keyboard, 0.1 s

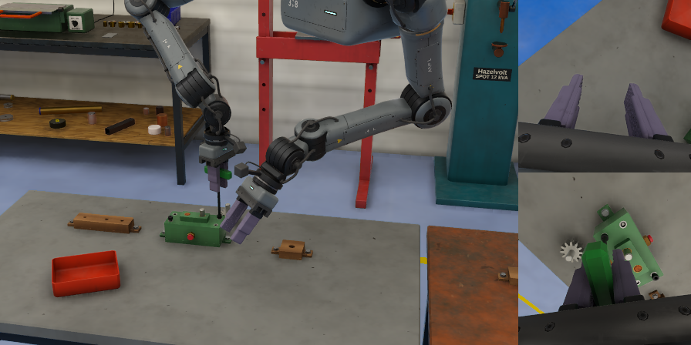R -111 812 1726, 0 100 0, -58 0 -82, 22. L -64 792 1435, -57 78 -26, -42 0 91, 52. Base. Camera 971, 0 41 91, 100 0 0

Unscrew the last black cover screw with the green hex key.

R> r2 e3 x21
